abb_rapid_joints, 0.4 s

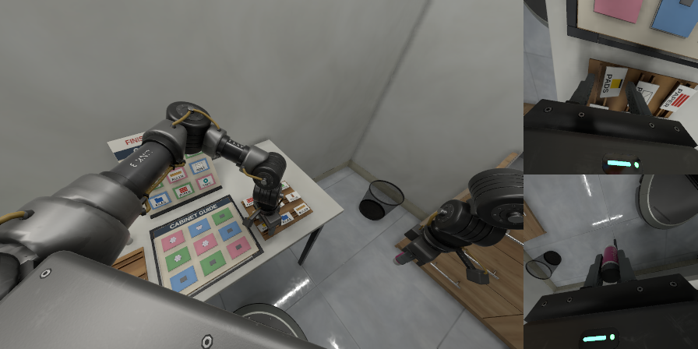R joints 104 50 -121 127 -69 -5 119, 410 -330 105, 0 0 -100, -71 71 0, 25. L joints 87 11 -114 106 -67 -9 140, 436 93 17, 0 0 -100, 68 73 0, 56. Torso joints 749. Base. Head 16 47. Camera 127 22 639, 66 19 -73, 28 -96 0
T_ROB_R: MoveAbsJ [103.8,49.8,-120.5,126.7,-68.6,-4.7,118.6], vmax, fine, tool0;
T_ROB_R: g_MoveTo 24.9;
T_ROB_L: MoveAbsJ [86.9,11.4,-113.8,105.9,-67.2,-9.3,140.5], vmax, fine, tool0;
T_ROB_L: g_MoveTo 56.3;
Set_torso [748.6];
Set_base [0.0,0.0,0.0];
Set_head [16.1,46.9];

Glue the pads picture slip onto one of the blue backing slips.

T_ROB_R: g_MoveTo 0.0;
T_ROB_L: MoveAbsJ [86.2,11.0,-113.9,105.2,-67.0,-9.5,140.0], vmax, fine, tool0;
